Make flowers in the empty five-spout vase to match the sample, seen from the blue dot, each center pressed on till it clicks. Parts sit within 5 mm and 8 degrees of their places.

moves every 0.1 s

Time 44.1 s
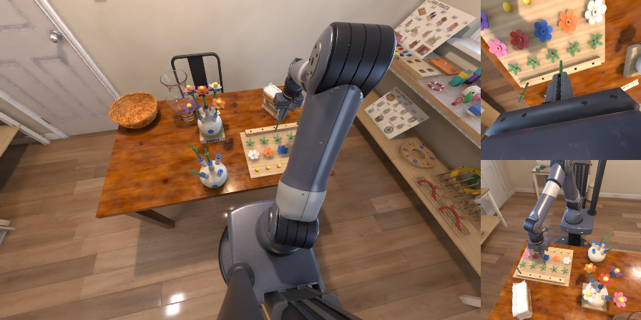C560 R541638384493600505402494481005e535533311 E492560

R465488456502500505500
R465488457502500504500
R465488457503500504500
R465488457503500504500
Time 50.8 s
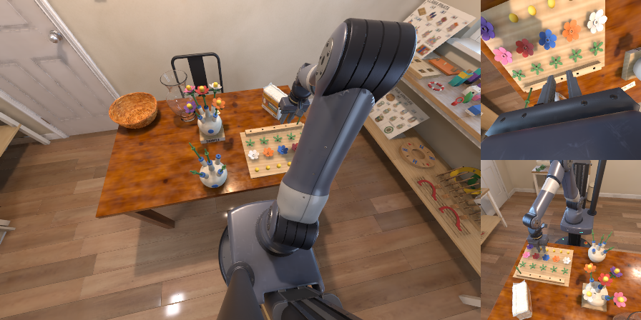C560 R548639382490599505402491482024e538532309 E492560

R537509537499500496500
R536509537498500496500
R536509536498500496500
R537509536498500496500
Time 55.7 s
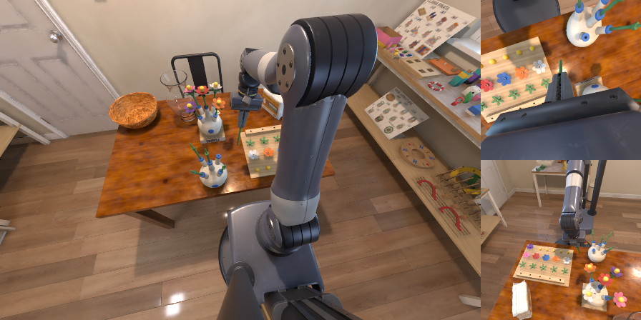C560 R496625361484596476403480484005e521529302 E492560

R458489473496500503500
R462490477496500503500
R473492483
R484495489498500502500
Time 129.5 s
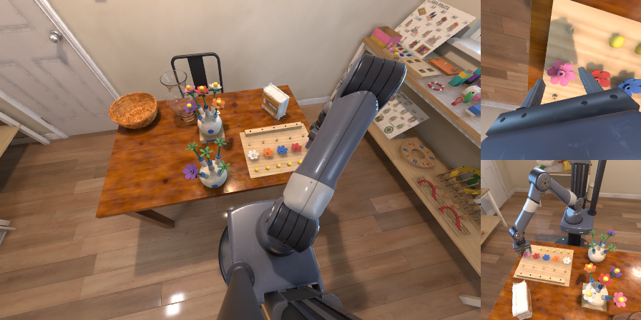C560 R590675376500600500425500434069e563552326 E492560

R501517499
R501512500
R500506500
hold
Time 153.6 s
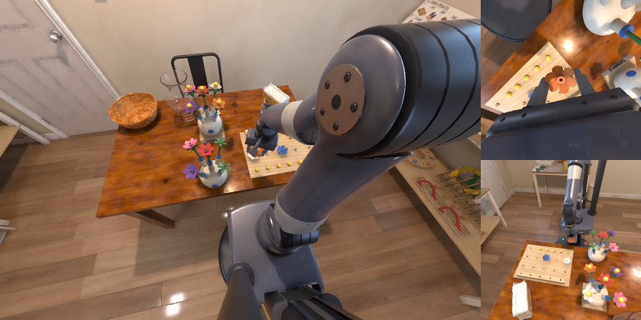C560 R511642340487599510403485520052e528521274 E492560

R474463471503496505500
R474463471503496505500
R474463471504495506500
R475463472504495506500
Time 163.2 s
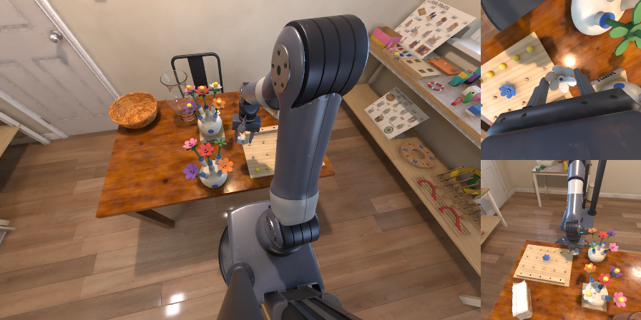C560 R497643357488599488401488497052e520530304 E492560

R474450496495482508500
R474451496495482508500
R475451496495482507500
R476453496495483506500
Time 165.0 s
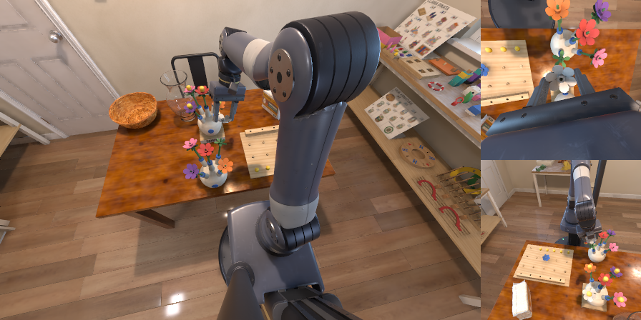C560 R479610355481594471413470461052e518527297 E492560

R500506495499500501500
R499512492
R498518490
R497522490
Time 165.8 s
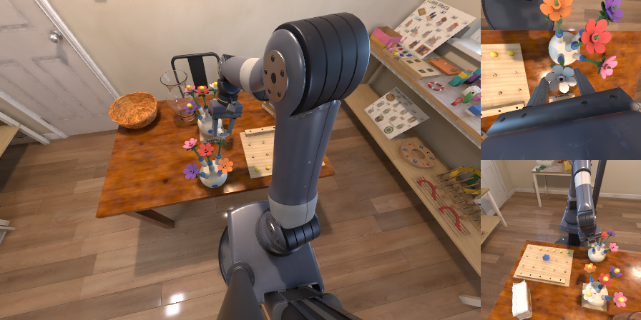C560 R477624349480593470413469461052e517528298 E492560

R499509497
R499509497
R499510496
R498509496
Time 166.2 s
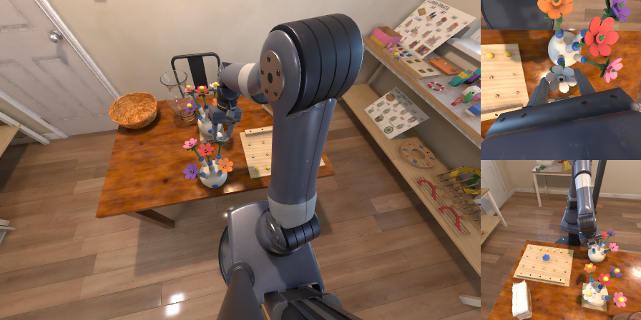C560 R476628348480593470413469461052e516528299 E492560

R499508497
hold
hold
hold
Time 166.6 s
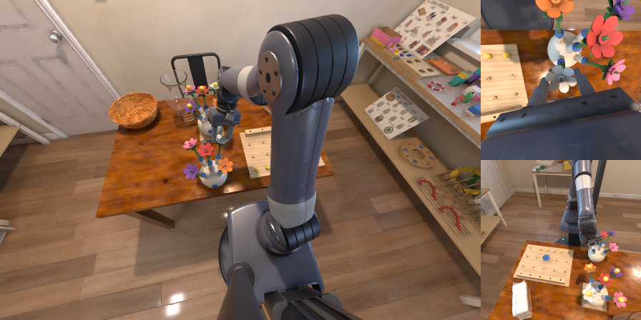C560 R476630347480593470413469461052e515529300 E492560

R500501499500499500512
hold
hold
hold
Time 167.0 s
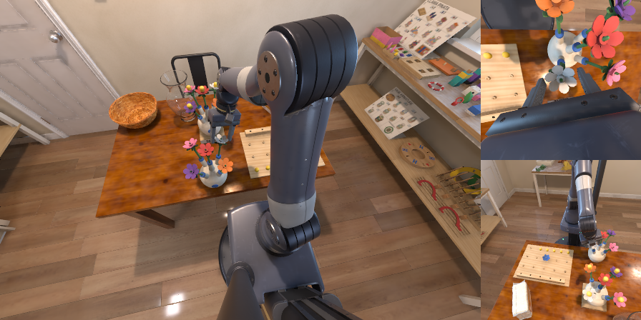C560 R475631347480593470413469461064e515529300 E492560

R502494501
R504484504
R514479504502502499473
R530482499505504496500
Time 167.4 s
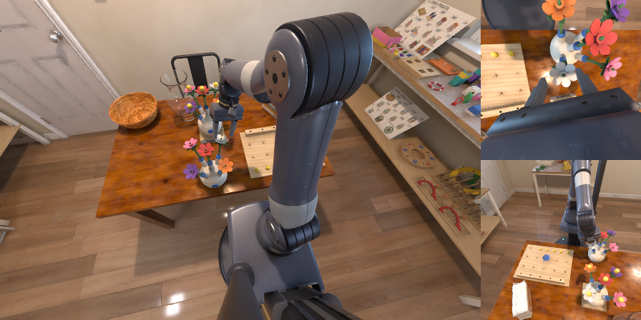C560 R480625348481594472412471462054e517527297 E492560

R541494493508506493500
R545508490509507492500
R541524490508506493500
R533539492506505494500
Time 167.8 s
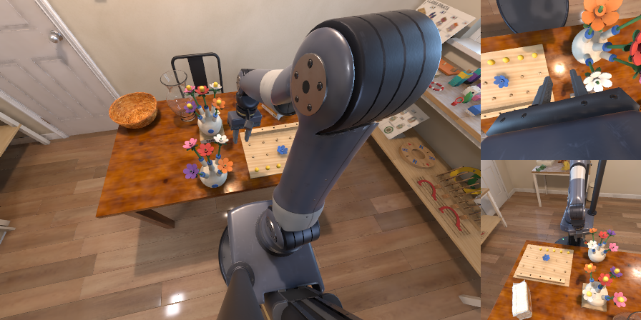C560 R497631345489598485407484467037e523524287 E492560

R526549493505504495500
R523551494505503496500
R522550494505503496500
R522550494505504495500
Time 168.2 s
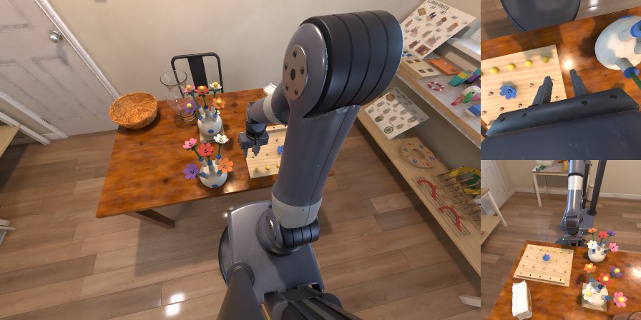C560 R507653342495600492404493472037e522526296 E492560

R522548494505504496500
R521545494505503496500
R516535496504502497500
R511524497502501498500
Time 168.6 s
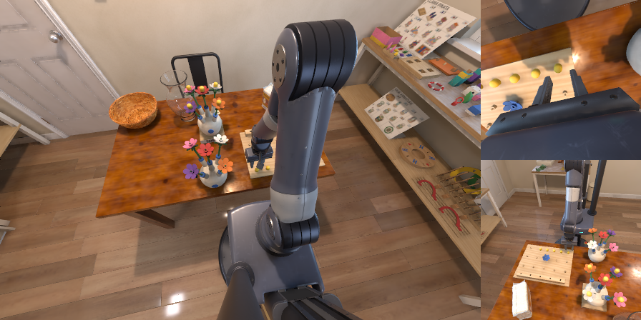C560 R515671340499600498403499476037e521533310 E492560

R506512498501501499500
R503505499
hold
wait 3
R501503500
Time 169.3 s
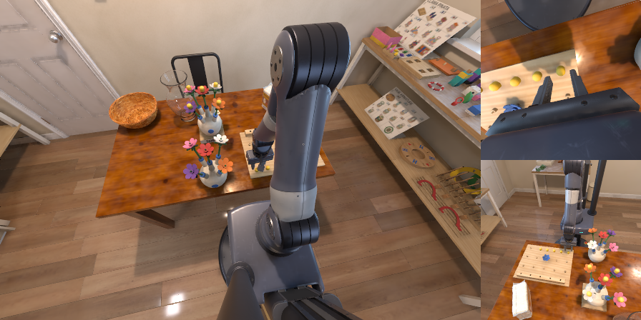C560 R516673339500600499403500476037e521534313 E492560

R501508500
R501515500
R501519500
R500516500
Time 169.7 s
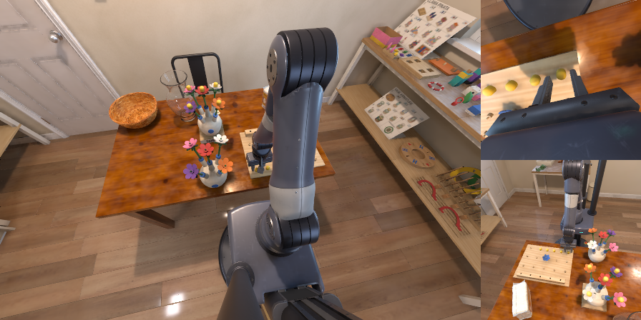C560 R516679340500600499403500476037e520539320 E492560

R500510499
R500504499
hold
R501500500
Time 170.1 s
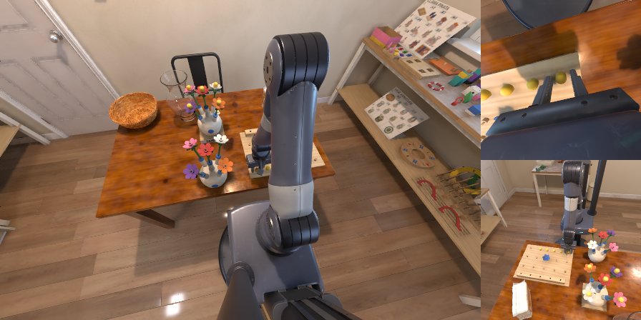C560 R516682340500600499403500476037e520541322 E492560

R501500500500500500463
hold
hold
hold
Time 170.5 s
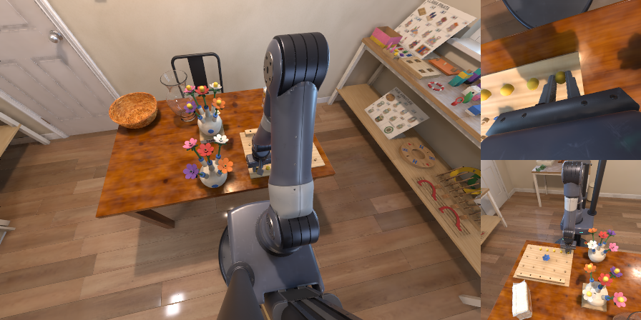C560 R516682340500600499403500476021e520541322 E492560

hold
hold
R500496499
R500491499
R498481499
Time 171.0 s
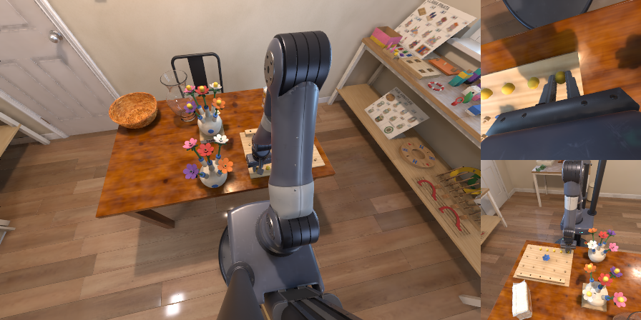C560 R516680340500600499403500476020e520539321 E492560

R494469500500500499500
R487461500499500498500
R481456501498500498500
R477454501498501498500
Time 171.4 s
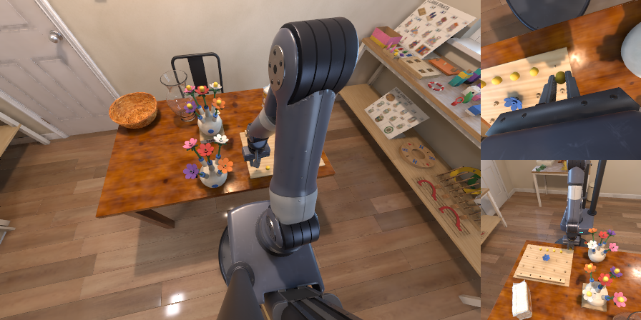C560 R511665340503600498403502476020e519530305 E492560

R477454501498501497500
R477454501498500497500
R477454501498500498500
R477453501498501498500
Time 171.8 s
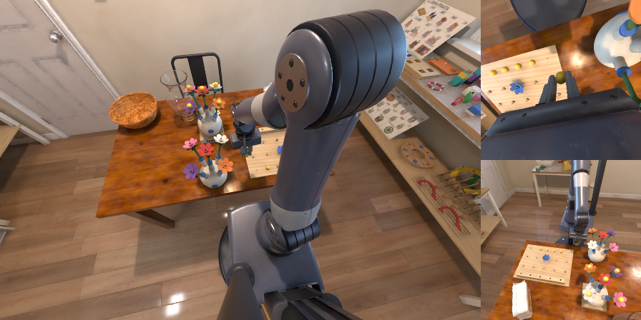C560 R502647340507600496403505477020e520524289 E492560

R477453502498501497500
R474455502497501497500
R472459502497501497500
R466466502497501497500
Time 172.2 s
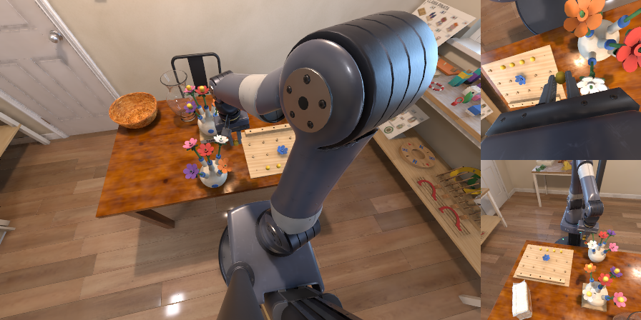C560 R489624341512599493403510478020e520523283 E492560

R458476503496501496500
R452485503496501495500
R449491503496501494500
R450495503496501495500
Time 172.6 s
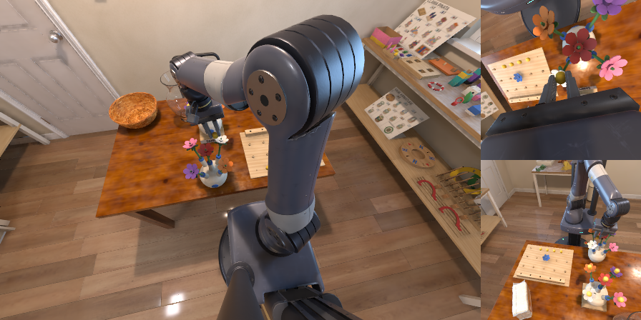C560 R469616342520597487404517479020e509527291 E492560

R450498504496501495500
R453500503496501495500
R457501502497501495500
R466501502497501497500
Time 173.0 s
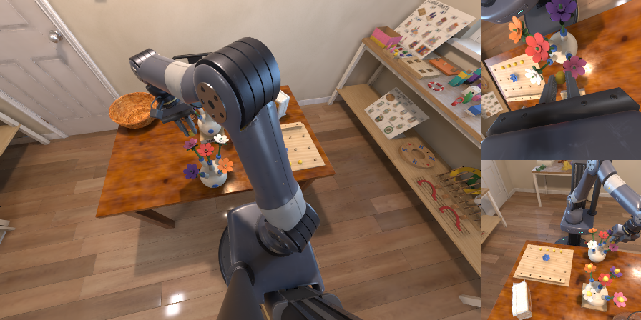C560 R448616344528594482405524479020e493536300 E492560

R479500501498500498500
R489500500
R496500499500500500500
hold
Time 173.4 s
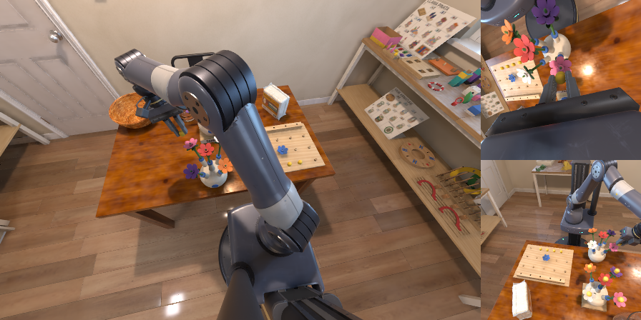C560 R442616344530593480406525479020e487540303 E492560

hold
hold
R502502500
R503506500
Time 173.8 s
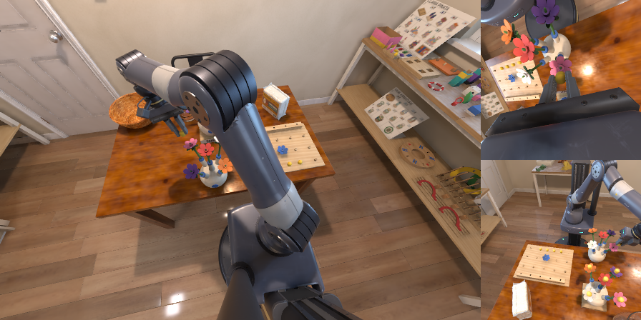C560 R442617344529593480406525479020e487540303 E492560

R506511498
R507516497501500501500
R507516497
R506514497
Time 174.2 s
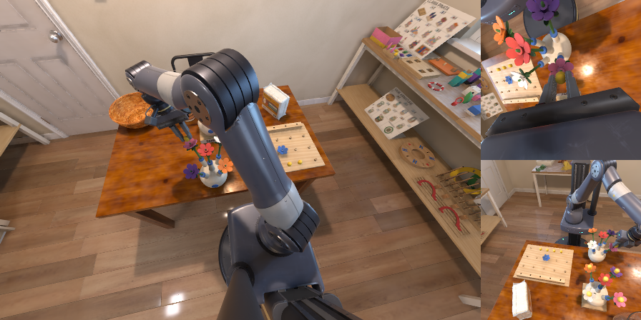C560 R445624343529594480405525479020e488540303 E492560

R504511497
R504509497
R504508497
R504508498
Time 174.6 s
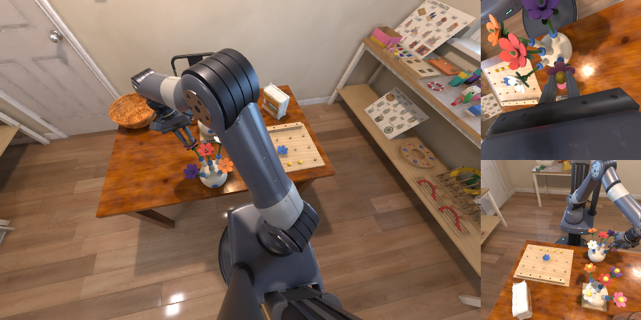C560 R446628342529594480405525479020e488540303 E492560

R503507498
R504510497
hold
hold
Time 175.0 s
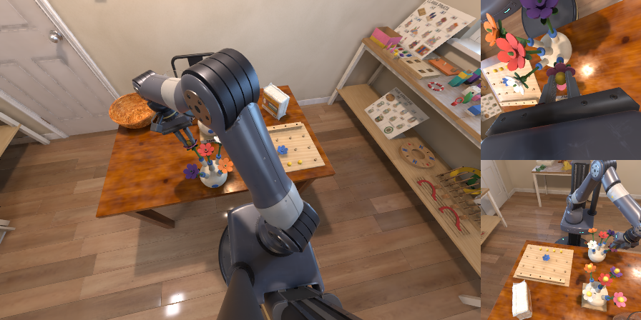C560 R446629342528594481405524479021e488540303 E492560

R502502499
R501498500
R499494501
R498490501
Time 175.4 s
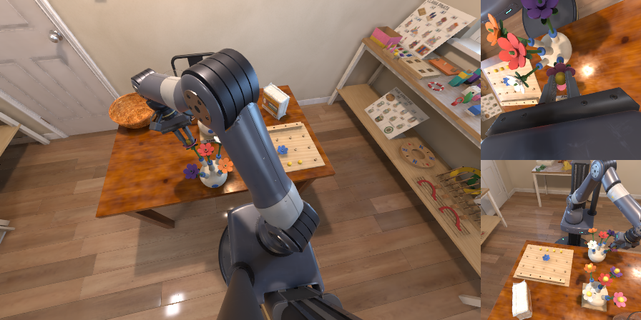C560 R445627343529594480405524479020e488540303 E492560

R499492500
hold
hold
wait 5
R502501499
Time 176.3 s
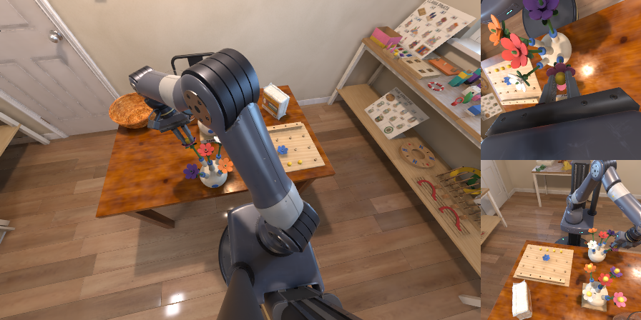C560 R445626343529594481405525479020e488539302 E492560

R503504498
R503505498
R503505498
hold
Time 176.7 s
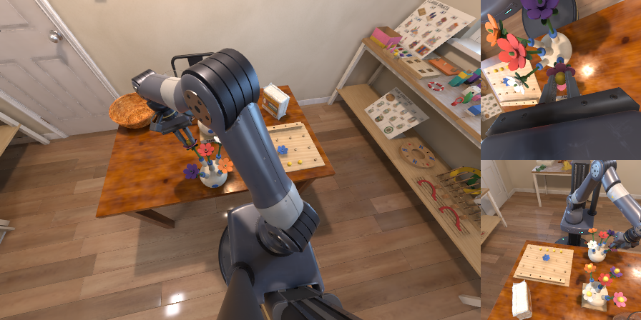C560 R446629342529594481405524479020e488539303 E492560

R502501499500500500511
hold
hold
hold
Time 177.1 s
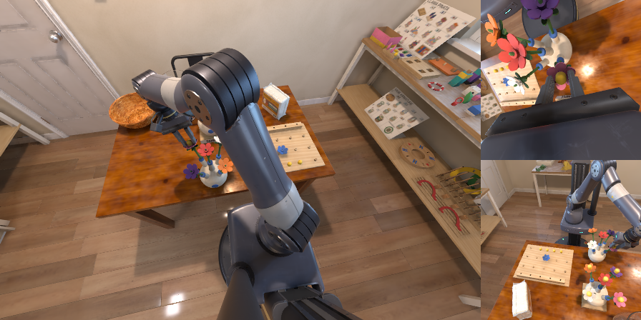C560 R446628342529594481405524479030e488539303 E492560

R501499500
R498491501
R498481503500500500507
R510475503501500501500
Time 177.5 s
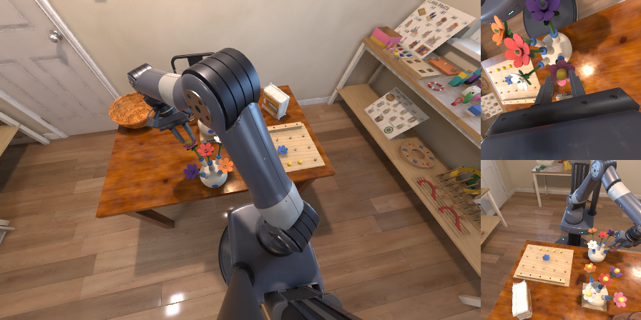C560 R446623343529594481405524479037e489539302 E492560

R526474503502500503500
R541481501503500504500
R550489499503500505500
R553496498503500505500
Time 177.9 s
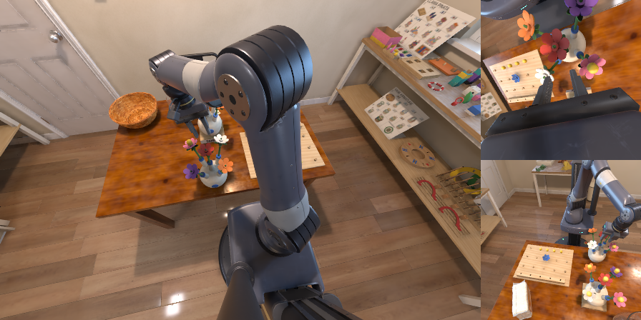C560 R464616344522596485404519480037e502530295 E492560

R552501499503500505500
R552506499503500504500
R552510499504500504500
R549518499504500504500
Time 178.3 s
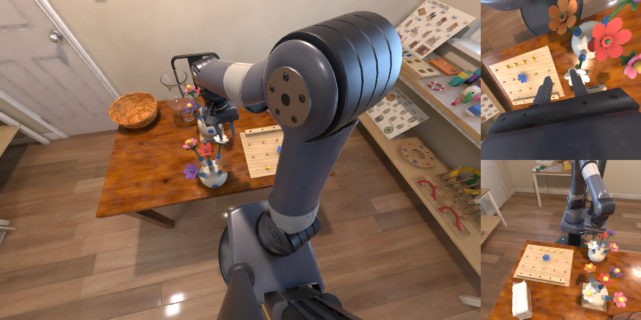C560 R486620343515598490403513481037e516524287 E492560

R544525499503500504500
R539533499502500503500
R534539499502500502500
R533542500502500502500
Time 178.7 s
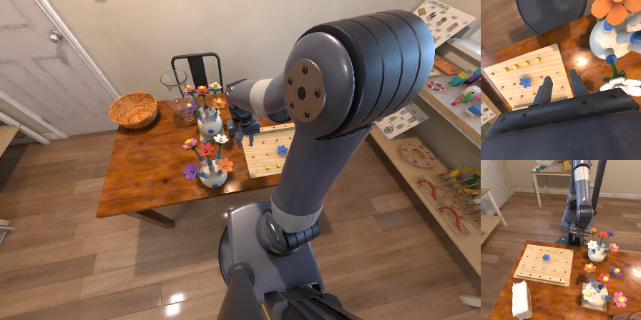C560 R502636343510599492402508481037e521524286 E492560

R533542500503500503500
R532541499503500503500
R532541499502500503500
R533542500502500503500
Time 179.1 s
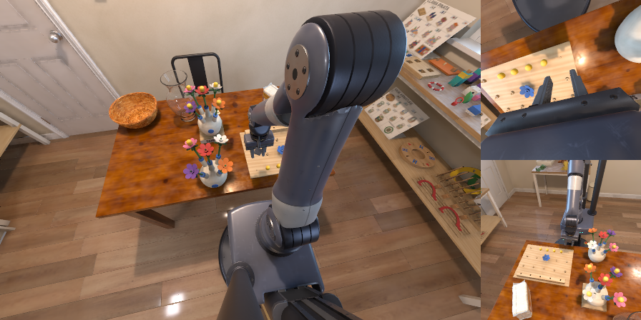C560 R515652343505600495402504482037e523526296 E492560

R533542500503500503500
R530539499503500502500
R526533499502500502500
R519524500
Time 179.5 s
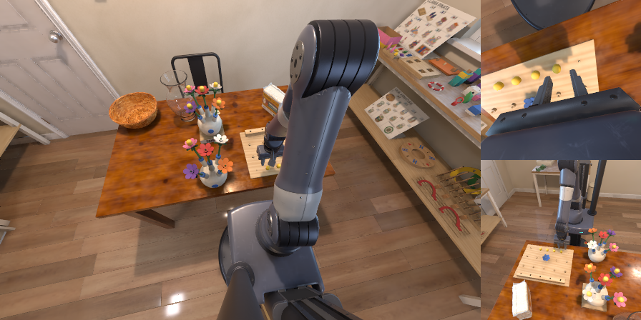C560 R529671342500600498402500482037e528532311 E492560

R512514500501500500500
R505506500
R502501500
hold
hold
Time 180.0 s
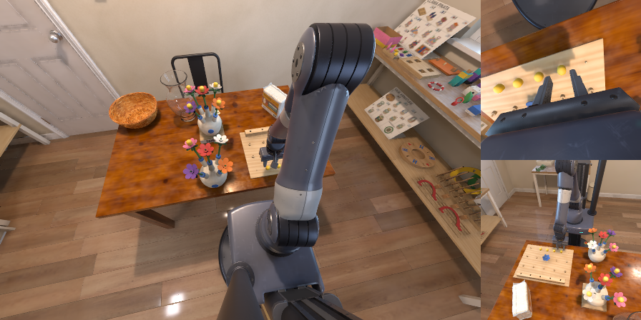C560 R531673342501600499402500482037e530535314 E492560

R500504499
R500509499
R500515500
R500518500
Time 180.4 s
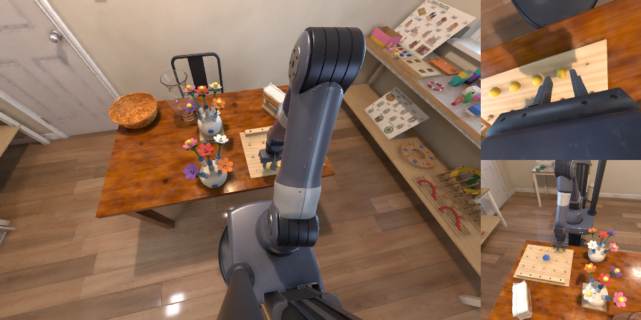C560 R531677342501600499402500482037e530537318 E492560

R500516500
R500510500
R500505499
hold
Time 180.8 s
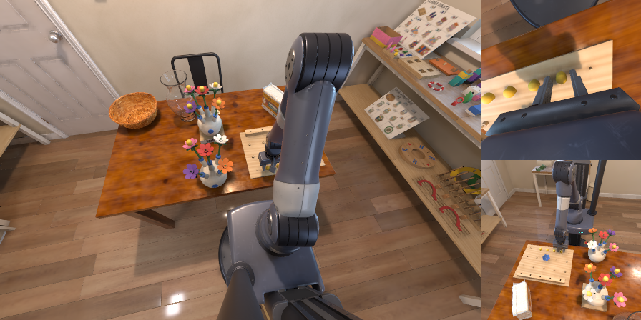C560 R530682342501600499402500482037e530541323 E492560

hold
R500499500500500501463
hold
hold
